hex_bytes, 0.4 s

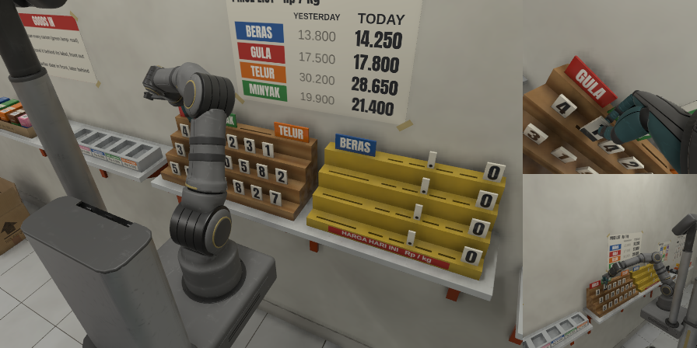R -255 529 1067, 3 100 5, 56 -6 82, 0, tips 13 30 104, 14 45 105, 5 37 60. Base. Camera 1585, -5 57 82, 100 9 0

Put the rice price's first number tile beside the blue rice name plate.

4377A670980F7F77FCFFF800800800800800800800800800800800800
